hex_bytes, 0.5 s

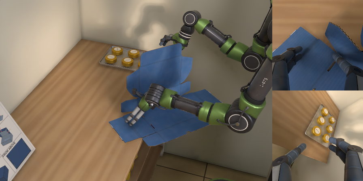R 180 938 1654, -55 72 43, -19 -61 77, 60, tips 0 -39 145, 12 38 146, -12 38 147. L 29 1072 1288, -49 86 16, 39 6 92, 81, tips 0 50 146, 12 -48 147, -12 -49 147. Base. Camera 1094, 2 59 81, 100 -4 0

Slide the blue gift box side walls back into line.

7E580A7FD80080080085A8008008008008008008008008007EE80581A8008008005CF8007FC7F280080080080080F7FA800800800
